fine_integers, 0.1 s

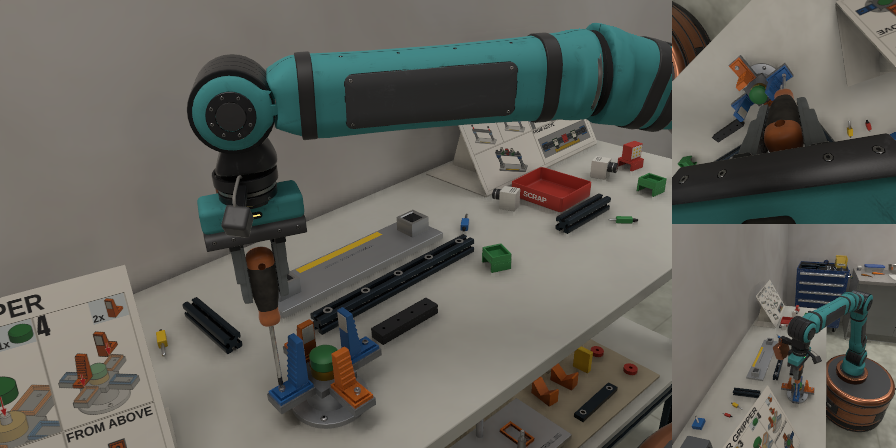R 447 695 223, 0 0 -100, 36 93 0, 31. Camera -116 944 620, 75 -47 -47, -57 -81 -9
44694,69511,22319,5695,30888,21,3148

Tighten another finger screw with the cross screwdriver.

44703,69457,22351,-4537,31097,3,2184
